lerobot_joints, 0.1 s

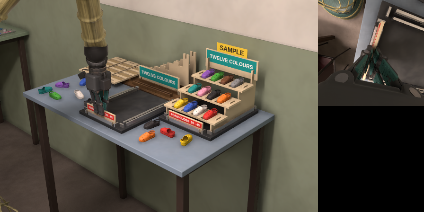R joints 146 27 4 132 -65 -28 -46, 537 -296 56, 0 0 -100, 99 10 0, 5. Torso joints 615. Base. Camera -283 -1617 793, 58 69 -43, 76 -65 -2
{"j1.pos": 145.8, "j2.pos": 26.8, "j3.pos": 4.4, "j4.pos": 131.8, "j5.pos": -64.9, "j6.pos": -27.5, "j7.pos": -45.9, "grip.pos": 5, "t1.pos": 614.8, "forward.pos": 0.0, "left.pos": 0.0, "turn_left.pos": 0.0}

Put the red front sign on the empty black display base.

{"j1.pos": 145.2, "j2.pos": 26.5, "j3.pos": 4.2, "j4.pos": 131.7, "j5.pos": -65.3, "j6.pos": -26.8, "j7.pos": -45.6, "grip.pos": 0, "t1.pos": 614.8, "forward.pos": 0.0, "left.pos": 0.0, "turn_left.pos": 0.0}
